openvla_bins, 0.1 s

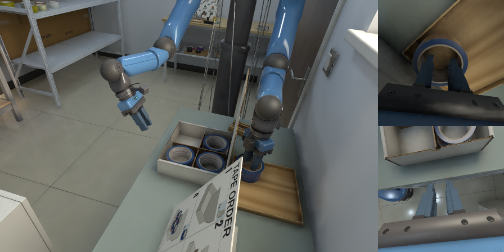R -161 -4 845, 42 80 42, -26 55 -79, 22. L 216 127 793, -7 81 59, 43 56 -71, 30. Base. Camera 607, 7 -81 -59

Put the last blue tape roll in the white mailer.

128 128 128 128 128 128 59 128 129 129 128 128 128 80 128 128 128
